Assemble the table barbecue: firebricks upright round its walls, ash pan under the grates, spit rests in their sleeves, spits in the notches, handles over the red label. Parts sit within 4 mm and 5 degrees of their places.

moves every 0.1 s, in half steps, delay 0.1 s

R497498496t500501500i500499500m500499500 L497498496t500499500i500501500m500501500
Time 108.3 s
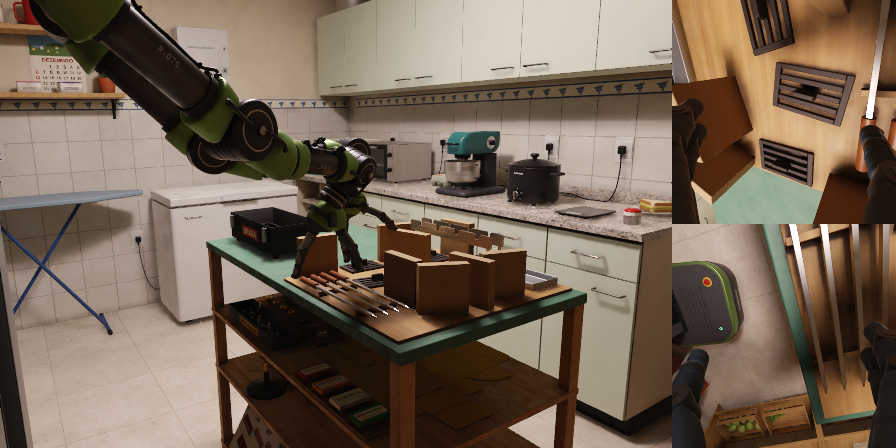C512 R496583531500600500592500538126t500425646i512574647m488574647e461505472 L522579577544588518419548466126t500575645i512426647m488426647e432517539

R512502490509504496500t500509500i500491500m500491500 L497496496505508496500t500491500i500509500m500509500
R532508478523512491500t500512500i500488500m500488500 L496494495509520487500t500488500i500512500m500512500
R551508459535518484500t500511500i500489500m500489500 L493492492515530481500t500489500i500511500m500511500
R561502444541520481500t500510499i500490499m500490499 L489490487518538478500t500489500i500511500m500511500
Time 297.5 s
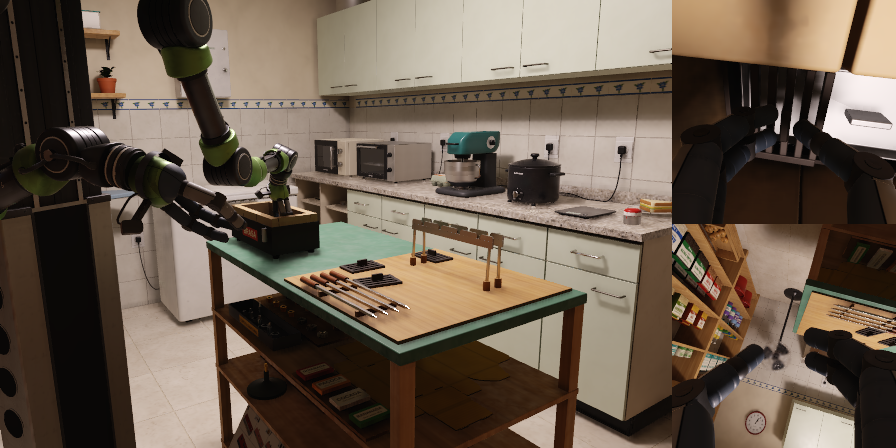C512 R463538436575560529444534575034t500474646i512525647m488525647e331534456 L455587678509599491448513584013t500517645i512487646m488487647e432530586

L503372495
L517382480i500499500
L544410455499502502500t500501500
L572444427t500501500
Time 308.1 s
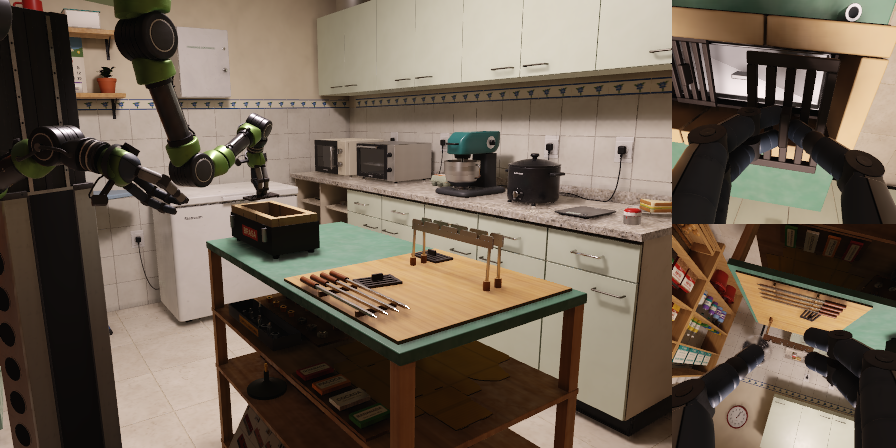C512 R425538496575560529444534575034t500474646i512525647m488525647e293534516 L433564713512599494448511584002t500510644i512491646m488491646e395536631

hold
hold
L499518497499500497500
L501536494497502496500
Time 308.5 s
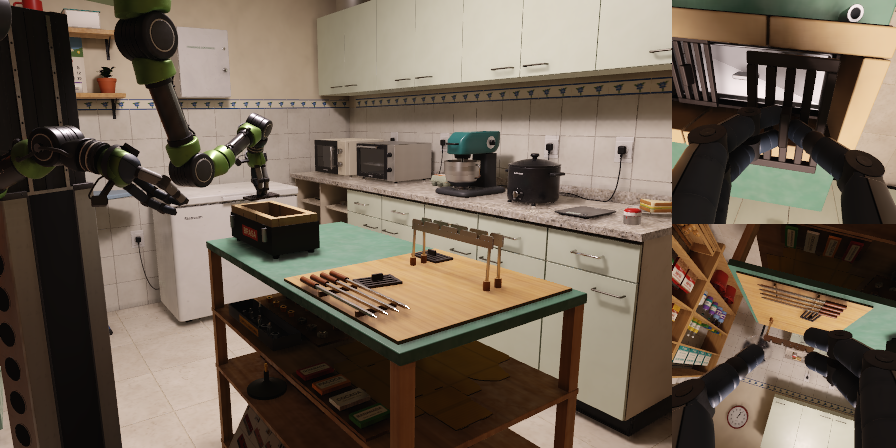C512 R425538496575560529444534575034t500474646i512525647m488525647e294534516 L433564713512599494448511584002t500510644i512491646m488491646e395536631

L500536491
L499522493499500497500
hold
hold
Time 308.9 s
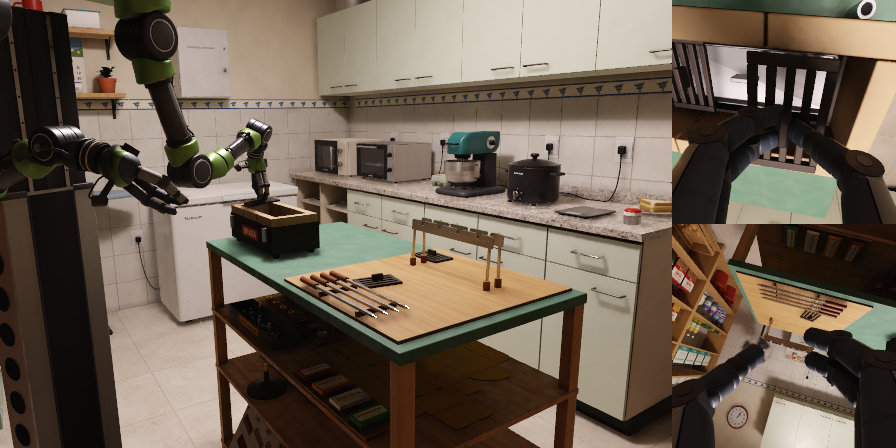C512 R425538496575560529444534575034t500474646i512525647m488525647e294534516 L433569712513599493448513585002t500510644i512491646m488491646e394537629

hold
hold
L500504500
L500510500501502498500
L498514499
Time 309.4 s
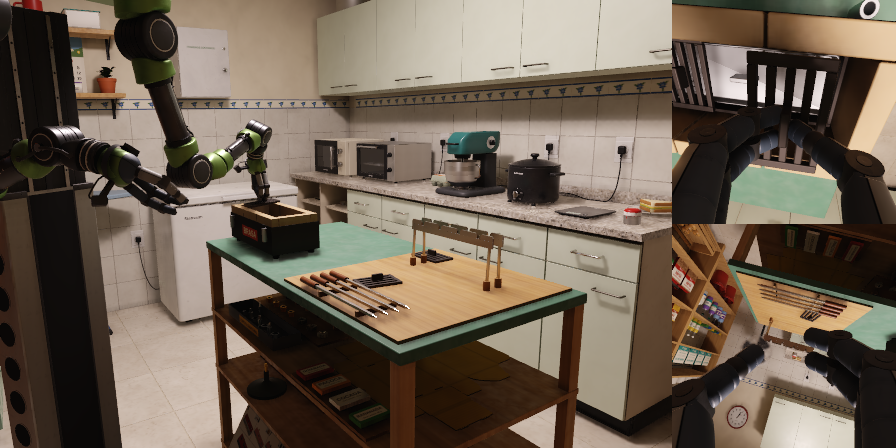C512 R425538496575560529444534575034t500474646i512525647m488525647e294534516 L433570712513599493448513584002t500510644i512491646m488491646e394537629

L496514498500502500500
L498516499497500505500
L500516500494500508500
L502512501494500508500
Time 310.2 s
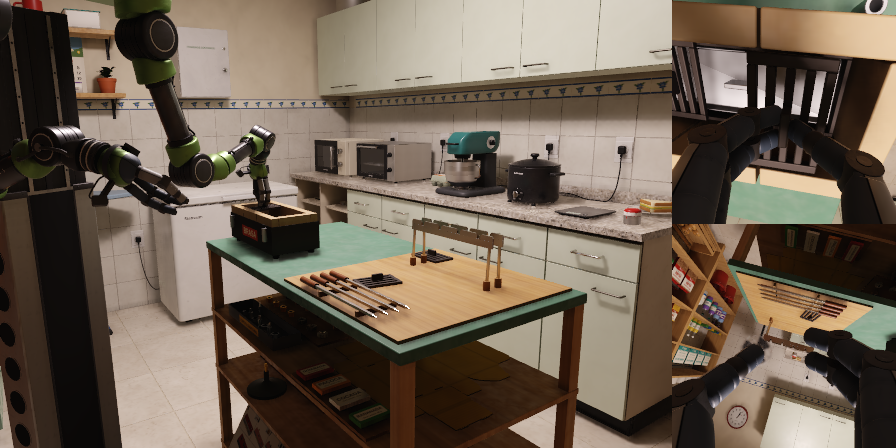C512 R425538496575560529444534575034t500474646i512525647m488525647e294534516 L434575713510599490448514584002t500510644i512491646m488491646e395536630

hold
hold
L497496496502498501500
L497500496
L497520496
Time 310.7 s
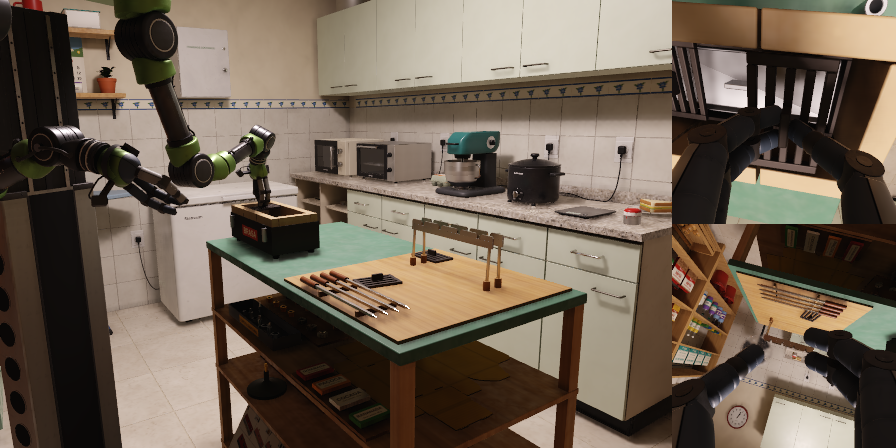C512 R425538496575560529444534575034t500474646i512525647m488525647e294534516 L433575712510599490448513584002t500510644i512491646m488491646e395536630

L499546497499500502500
L498568499498500504500
L498574499
L498568499
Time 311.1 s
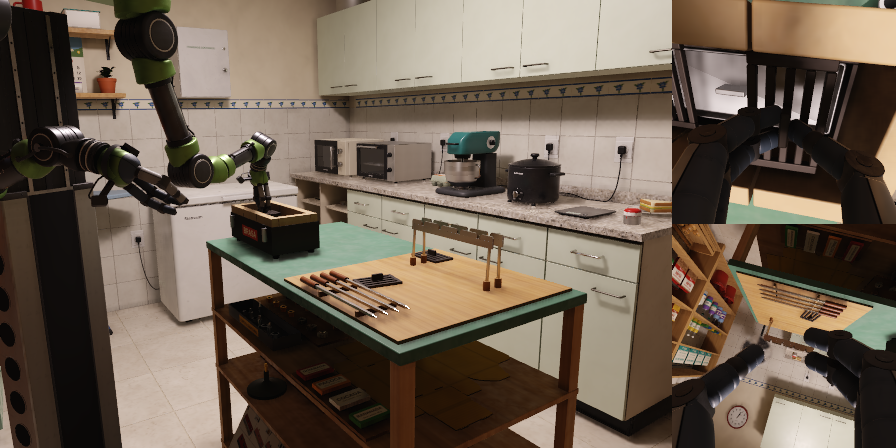C512 R425538496575560529444534575034t500474646i512525647m488525647e294534516 L433582712508599490447513584002t500510644i512491646m488492646e395537629

L499554497
L499534497
hold
hold
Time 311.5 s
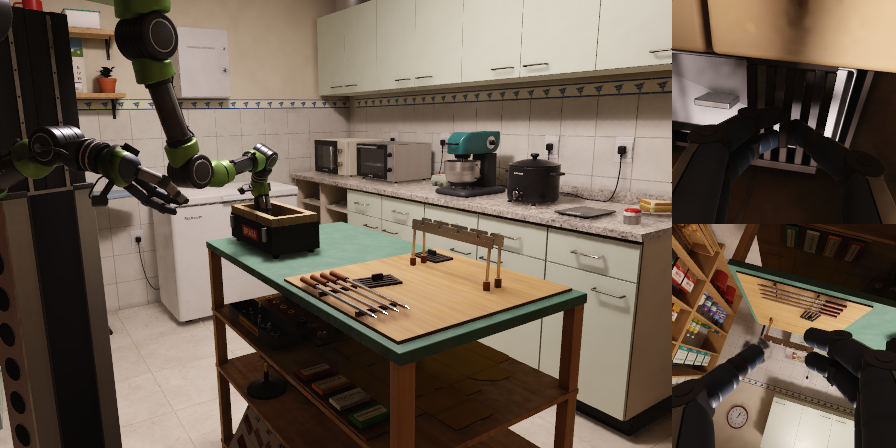C512 R425538496575560529444534575034t500474646i512525647m488525647e294534516 L434591712508599490447513584002t500510644i512491646m488491646e395537629

hold
Lt500477488
hold
L498500499t500482492i500516492m500518491
Lt500494498i500506498m500506498
Lt500501500i500499500m500499500
Lt500502500i500498500m500498500
Lt500503500i500497500m500497500
L498500499t500503500
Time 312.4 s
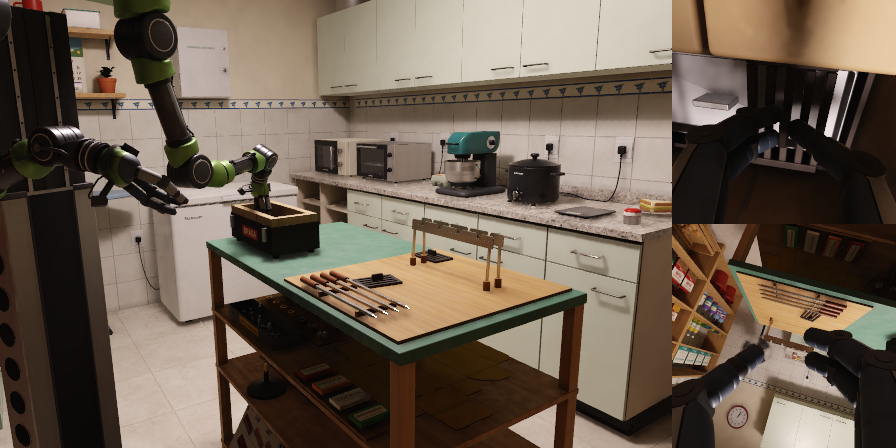C512 R425538495575560529444534575034t500474646i512525647m488525647e294534516 L434591712508599490447512584006t500512645i512489646m488489647e395537629

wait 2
Lt500504501
hold
L498496499t500504501
L498486499t500504501
L498468499t500504501
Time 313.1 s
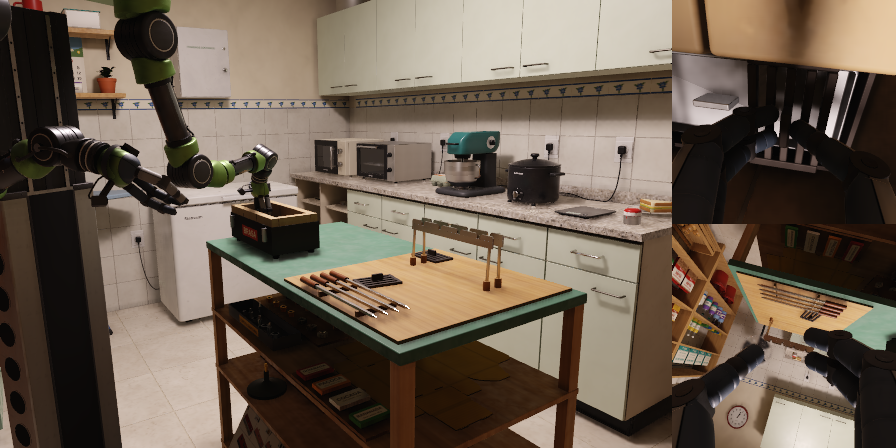C512 R425538495575560529444534575034t500474646i512525647m488525647e294534516 L434591712508599490447513584009t500513644i512487646m488488647e395537629

L498436499t500502501i500499500m500499500
L498404499t500500501i500498500m500498500
L499382497
L501376489
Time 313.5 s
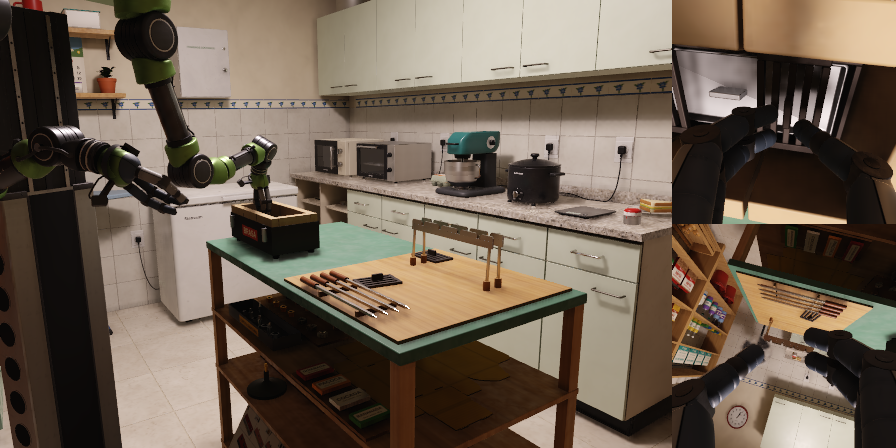C512 R425538496575560529444534575034t500474646i512525647m488525647e294534516 L434581712508599490447512584013t500516645i512486646m488486647e395537629

L512396459500504500500m500499500
L524424427500510500500
L535456394499514502500
L542478375499516502500
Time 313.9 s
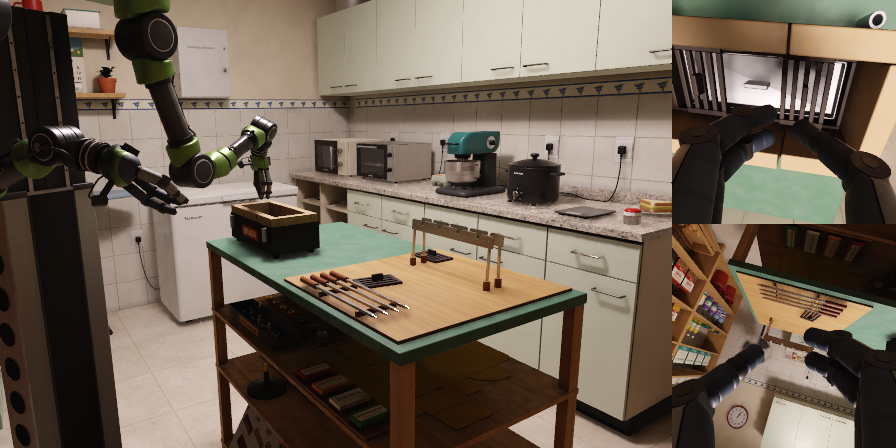C512 R425538496575560528444534575034t500474646i512525647m488525647e294534516 L436566706508599491449512585014t500516646i512485646m488485647e396536629

L544492367499516502500
L545498366499518502500
L545500366499518502500
L543498374499516502500
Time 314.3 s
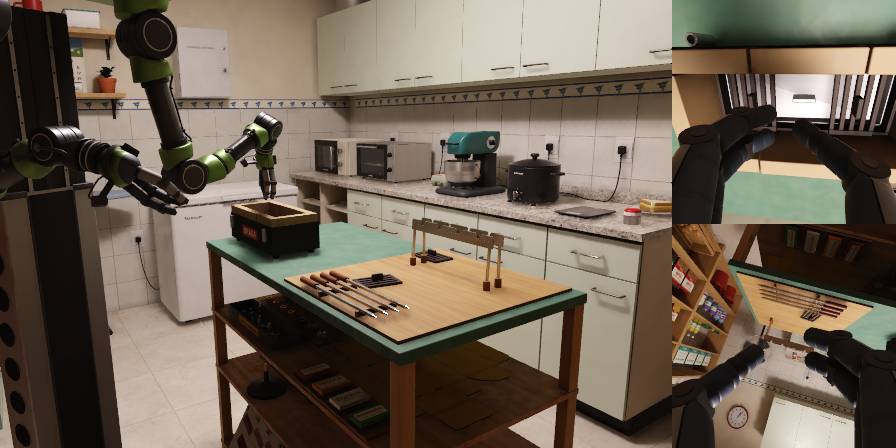C512 R425538495575560528444534575034t500474646i512525647m488525647e294534516 L443564686505599490457511590014t500516646i512485646m488485647e393539619

L530498407499512502500
L516498447
hold
hold
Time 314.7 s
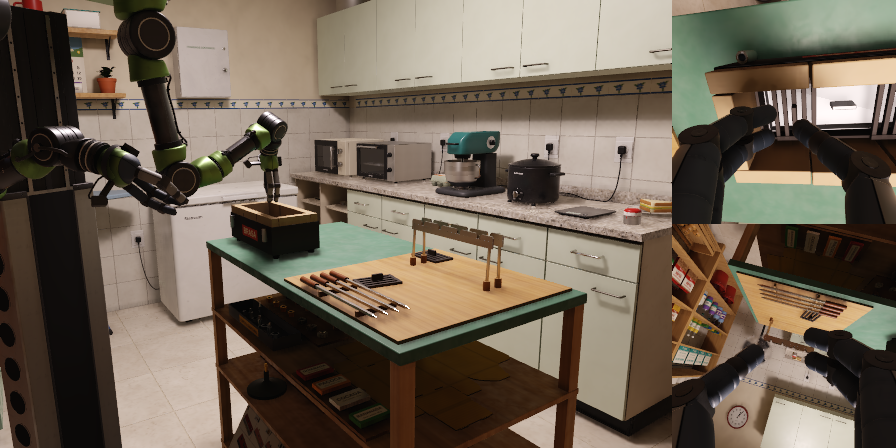C512 R425538495575560529444534575034t500474646i512525647m488525647e294534516 L448564672504599490463510592014t500516646i512485646m488485647e390540612

hold
L498500499
hold
B504498500
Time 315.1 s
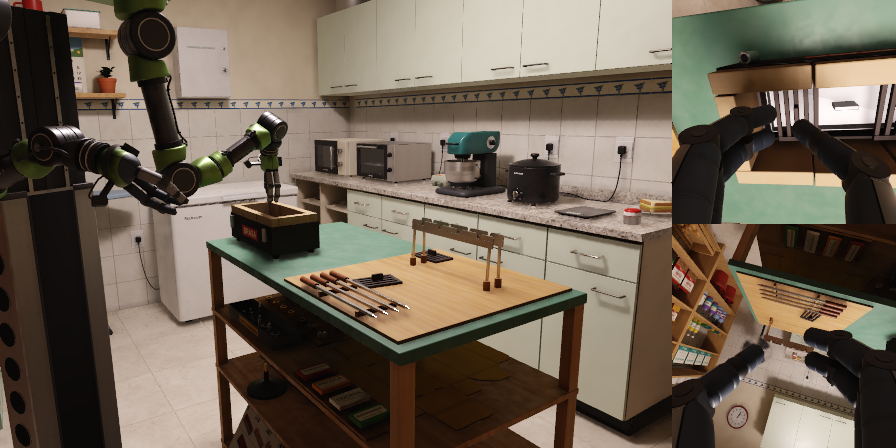C512 R425538496575560529444534575034t500474646i512525647m488525647e294534516 L448564671504599490463511592014t500516646i512485646m488485647e390541612

B511496500
B520492500
L504498493500500500500 B528489500
B535485500
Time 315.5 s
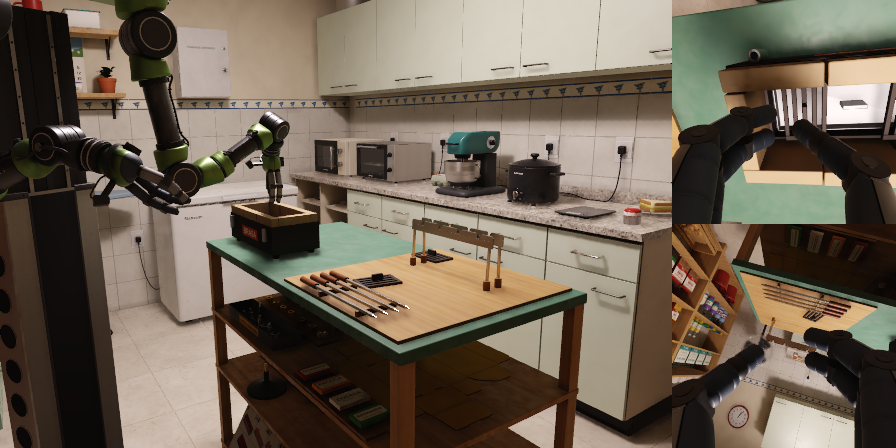C512 R428538492575560528444535575034t500474646i512525647m488525647e296534513 L451564668504599489463511592014t500516646i512485646m488485647e393541609

B542482500
B549480499
B554478499
B558476500
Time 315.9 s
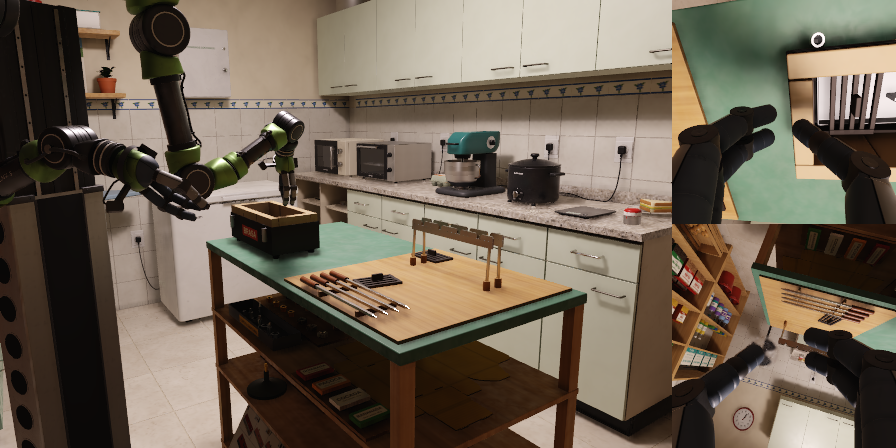C512 R441538476575560528444534575034t500474646i512525647m488525647e308534499 L464564652504599489463511592014t500516646i512485646m488485647e404541595

B562474500
B566473500
B567473499
B568472500
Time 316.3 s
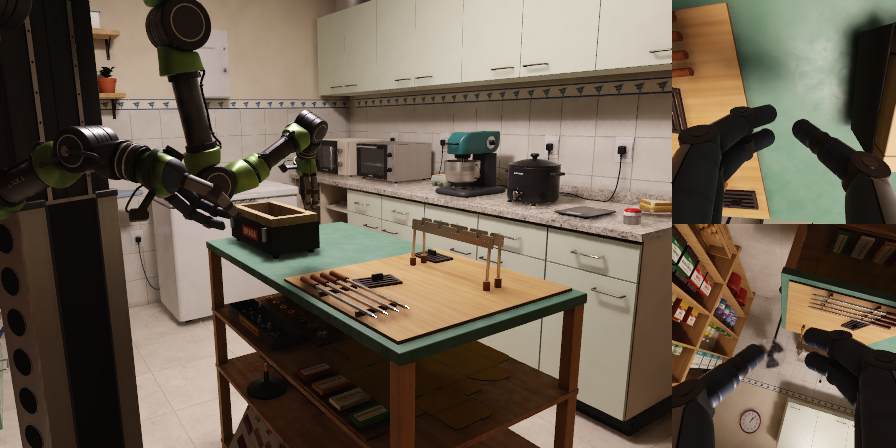C512 R460538455575560528444534575034t500474646i512525647m488525647e326534478 L483564631504599489463511592014t500516646i512485646m488485647e422541574

B568472500
B566473500
B563474499
B560475499
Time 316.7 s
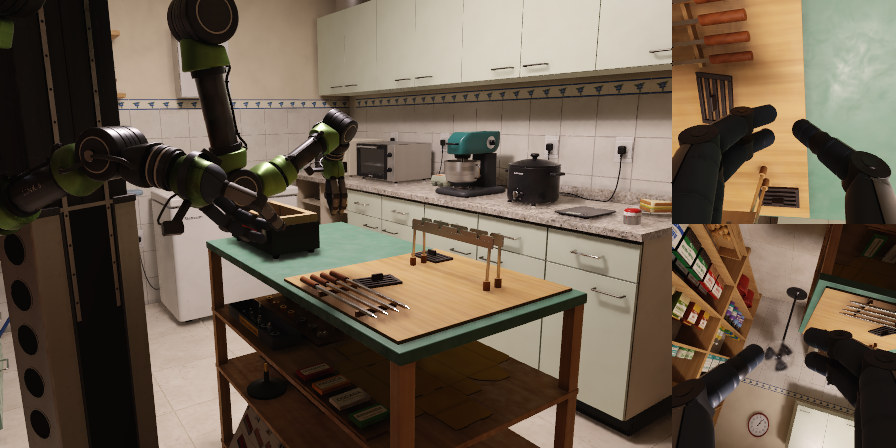C512 R480539431575560528444534575034t500474646i512525647m488525647e346534455 L503564607504599490463511592014t500516646i512485646m488485647e442541551

B557477500
B551479500
B545481500
B538484500
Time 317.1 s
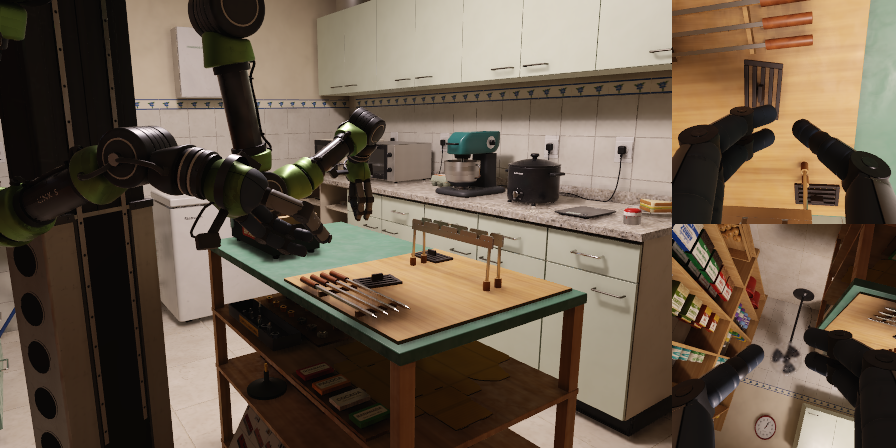C512 R496539412575560528444534575034t500474646i512525647m488525647e362534436 L519564588504599490463511592014t500516646i512485646m488485647e459541531

B531488500
B523491499
L495500504 B515494499
hold
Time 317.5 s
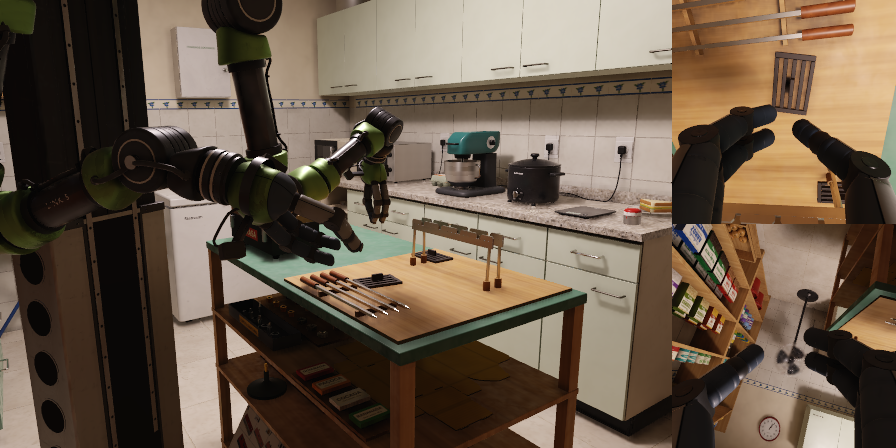C512 R504539402575560528444534576034t500474646i512525647m488525647e371533425 L527564578504599490464511592014t500516646i512485646m488485647e468541520

hold
hold
L496538503t500502500i500498500m500498500 B500500500
L500578500
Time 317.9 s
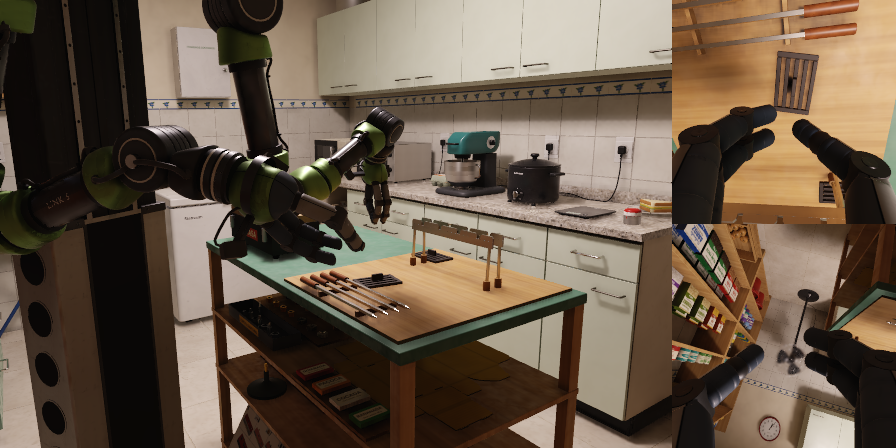C512 R504538403575560528444534575034t500474646i512525647m488525647e372533424 L527564578504599489464511592014t500516646i512485646m488485647e469541519

L501612498
L500624500
L496626503
L495624504
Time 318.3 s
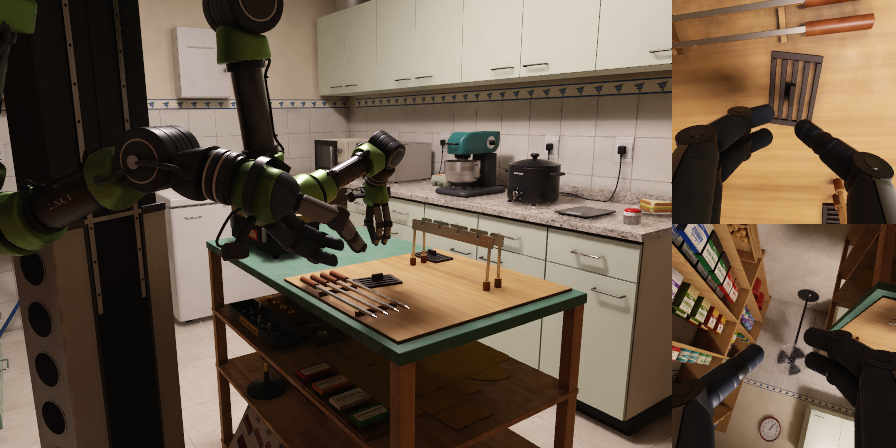C512 R504539402575560528444534576034t500474646i512525647m488525647e373534424 L528581578503599489464511592017t500518646i512483647m488483647e466541516

L496606503
L497586501
L498564499501500498500
L498548499
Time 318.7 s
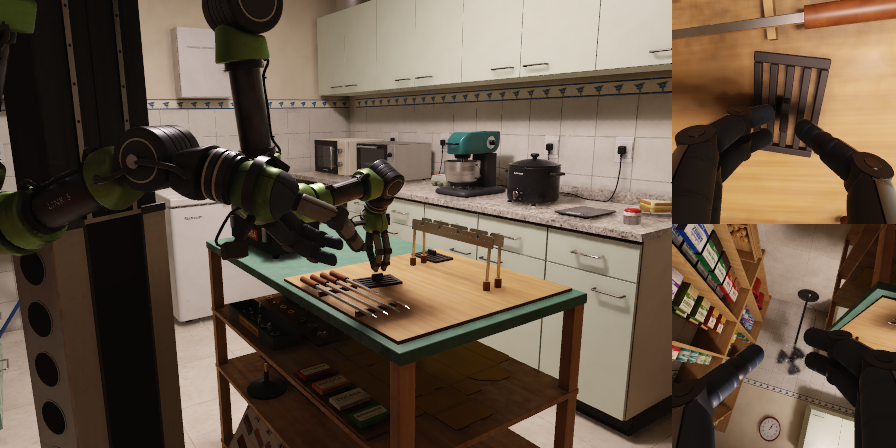C512 R504538402575560528444534575034t500474646i512525647m488525647e373534424 L527597579504599489464512592017t500518646i512483647m488483647e464541515

L498530499
hold
hold
L498504499
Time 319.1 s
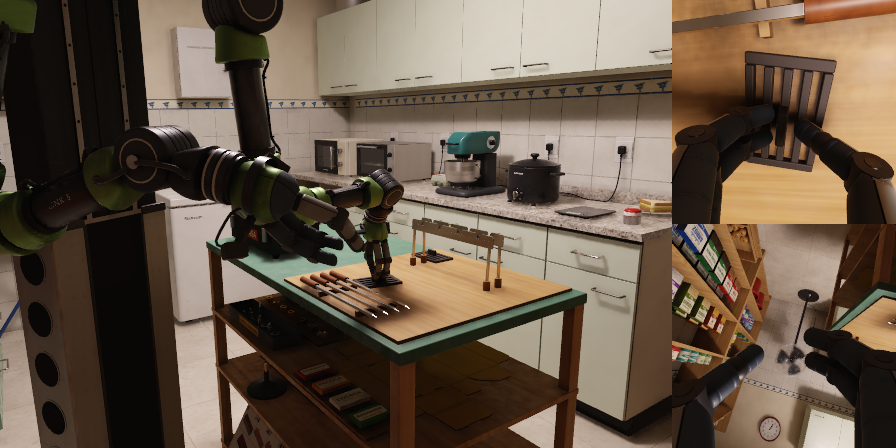C512 R504538402575560528444534575034t500474646i512525647m488525647e373534424 L527602579504599490464511592017t500517645i512483647m488483647e464541515

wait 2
L500506496
L501506494
L502506492t500502501
hold
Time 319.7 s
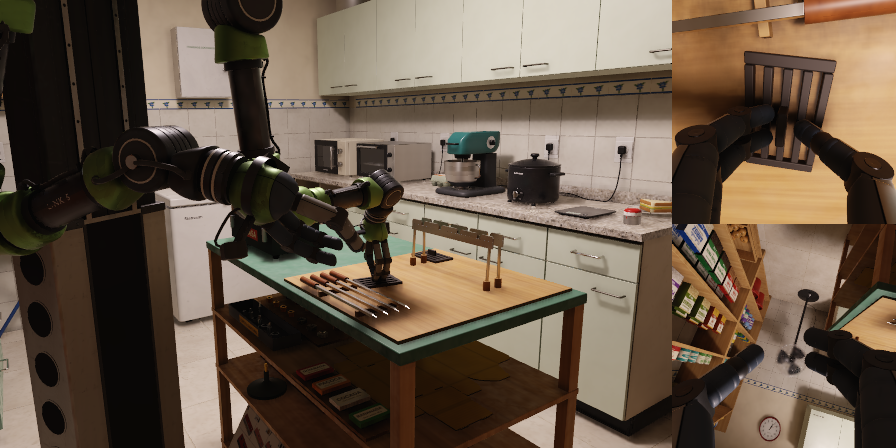C512 R504538402575560528444534575034t500474646i512525647m488525647e373534424 L527602579504599490464511593017t500517645i512483647m488483647e464541515

hold
hold
Lt500497500i500504500m500504500
Lt500495500i500505500m500505500
Li500505500m500505500
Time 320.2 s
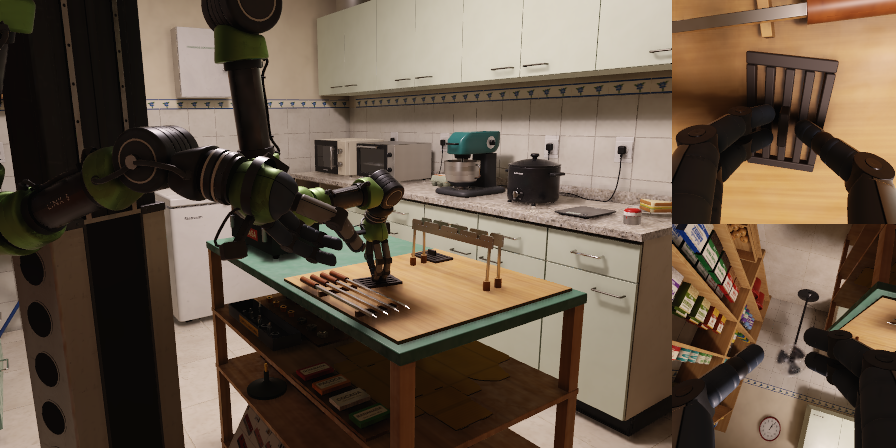C512 R504538402575560528444534575034t500474646i512525647m488525647e373534424 L528602579504599490464511593015t500517645i512485647m488485647e464541515

Lt500496501i500505500m500505500
Lt500497501i500505500m500505500
Lt500496501i500505500m500506500
Lt500496498i500504498m500504498
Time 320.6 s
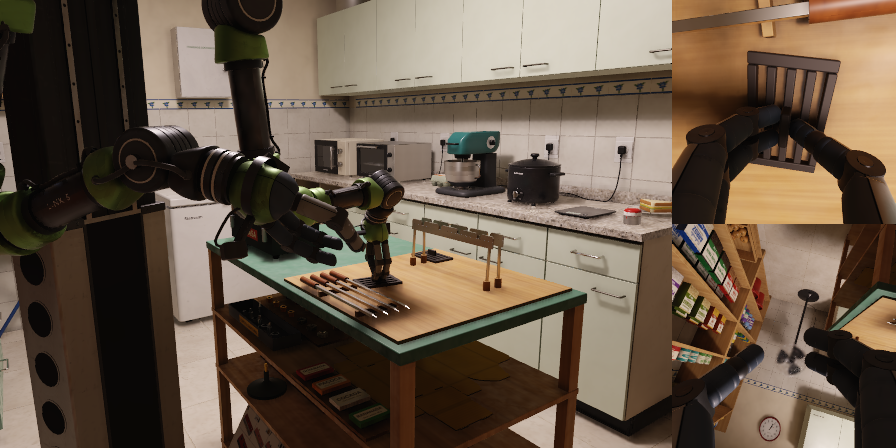C512 R504538402575560528444534576034t500474646i512525647m488525647e373534424 L528602578504599490464511593005t500511645i512490647m488490647e464541515

Lt500487493i500511494m500512494
Lt500477486i500519490m500519489
Lt500475485i500520490m500521489
hold
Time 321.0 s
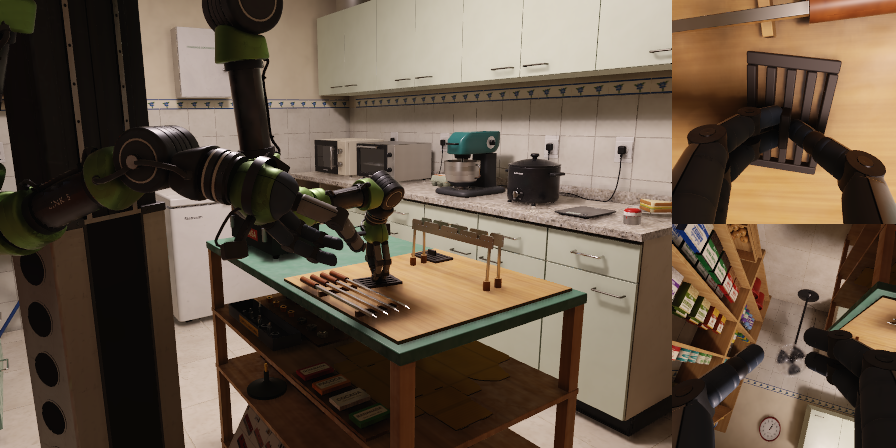C512 R504538402575560528444534575034t500474646i512525647m488525647e373534424 L528603578504599490464511592002t500510644i512491646m488491646e464541515

Li500520490
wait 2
L498498499
L498484499
L498462499
L498424499
L498390499
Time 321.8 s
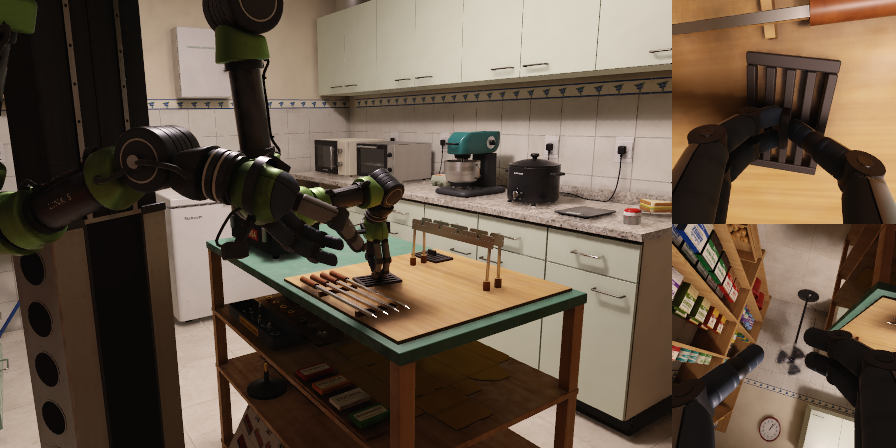C512 R504538402575560528444534575034t500474646i512525647m488525647e373534424 L528600578504599489464511592002t500510644i512491646m488491646e464541515

L498366499
L498358499
L496356500
L486362506
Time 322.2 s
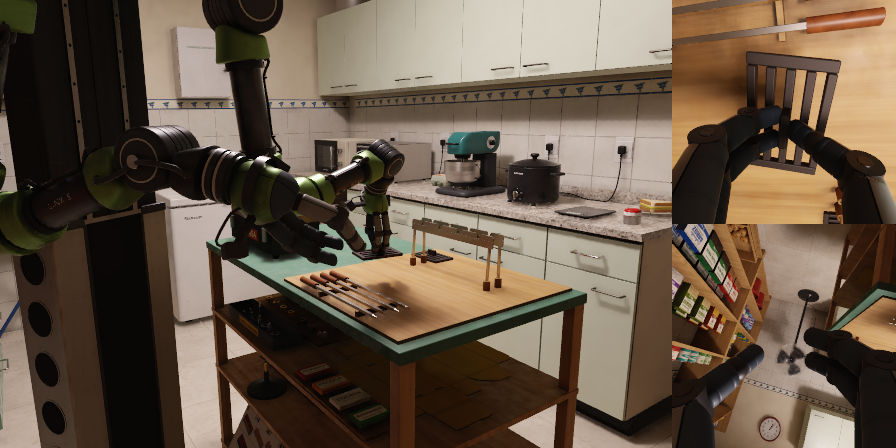C512 R504538402575560528444534575034t500474646i512525647m488525647e373534424 L528581578504599490464511592002t500510644i512491646m488491646e465541515

L452394522501494498500
L412432540502490496500
L379466554502484496500
L363484559503484495500
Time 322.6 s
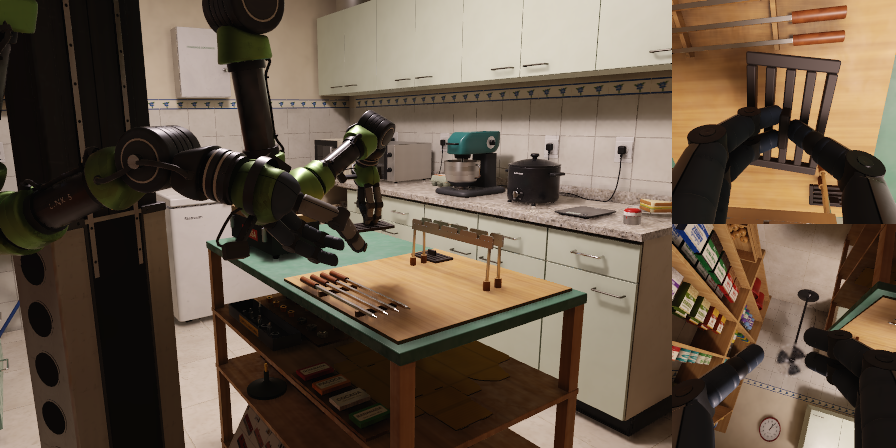C512 R504538402575560528444534575034t500474646i512525647m488525647e373534423 L520565582506599490461511591002t500510644i512491646m488491646e466541517

L358492564503482495500
L358496564505482496500
L358496564505482496500
L365498560505484496500
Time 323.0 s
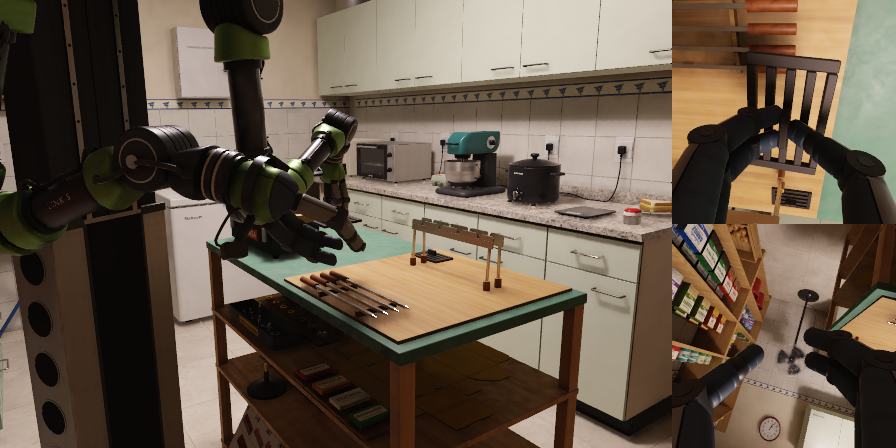C512 R504538402575560528444534575034t500474646i512525647m488525647e373534424 L499564592510599492453512587002t500510644i512491646m488491646e461541514

L400498545504488497500
L441498526
hold
hold
